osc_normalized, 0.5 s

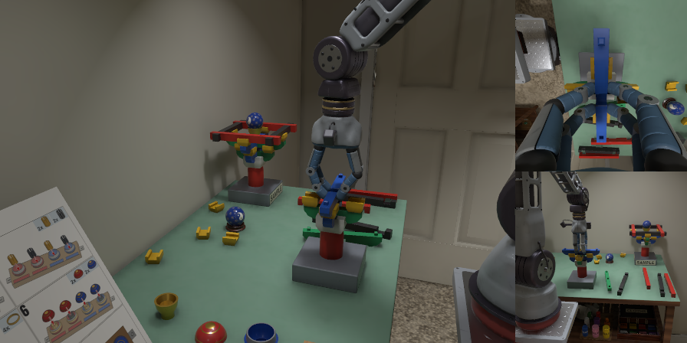R 637 -101 965, 0 1 -100, 100 4 0, 13, tips 19 -14 147, 18 16 147, -18 15 147, -18 -15 147. Base. Camera 494 672 1263, 35 -88 -32, -93 -36 -2

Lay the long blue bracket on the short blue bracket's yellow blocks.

[0.000, 0.000, 0.000, 0.000, 0.000, 0.000, 0.59, 0.000, -0.052, 0.001, 0.000, 0.056, 0.001, 0.000, 0.059, 0.001, 0.000, -0.060, 0.002, 0.000, 0.000, 0.000]
